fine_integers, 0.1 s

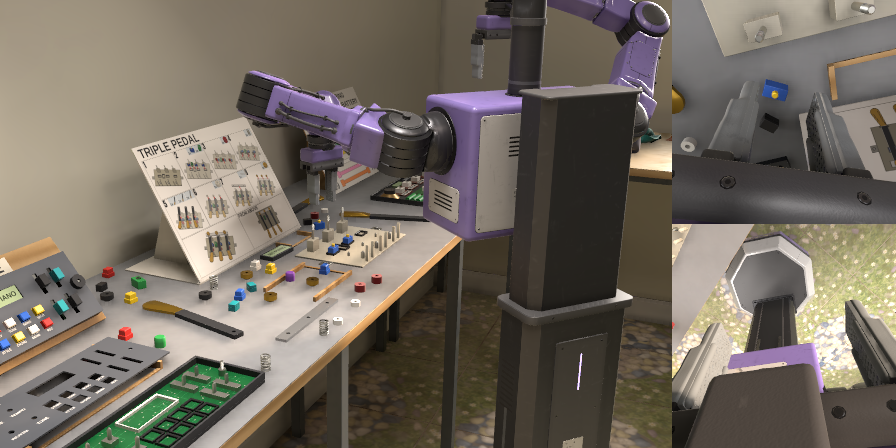R 334 -131 386, 0 0 -100, 0 -100 0, 94. L 524 215 84, -2 0 -100, -29 96 0, 40. Base. Camera -1207 917 597, 88 -37 -30, -39 -92 0
33408,-13080,38579,-31411,-5,9,9400,52414,21530,8430,4563,-30906,10,3990,0,0,0

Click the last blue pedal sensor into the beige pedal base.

33359,-13079,38596,-31405,-4,4,9400,54465,21775,7015,3218,-31153,55,3990,-1,0,2
